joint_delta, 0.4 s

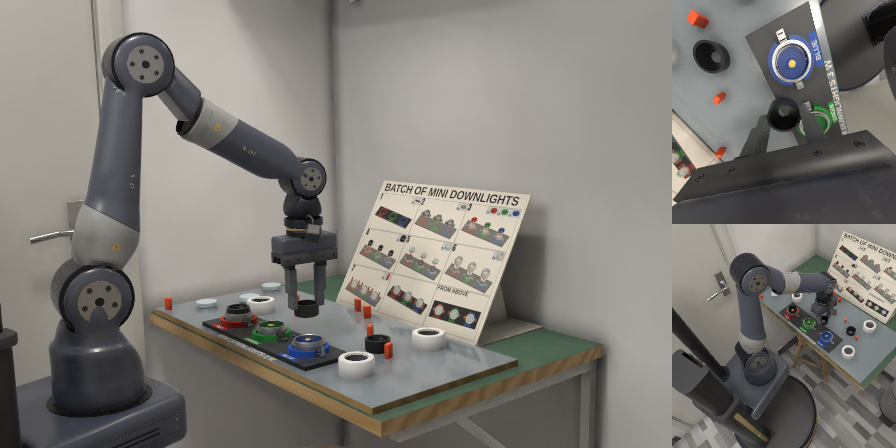R joints 24 20 100 0 60 87, 400 -153 95, 0 0 -100, -93 37 0, 43. Torso joints 425. Base. Camera -649 -1051 453, 78 61 -16, 61 -79 -3

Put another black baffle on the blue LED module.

R595478545495477408490 B500500500
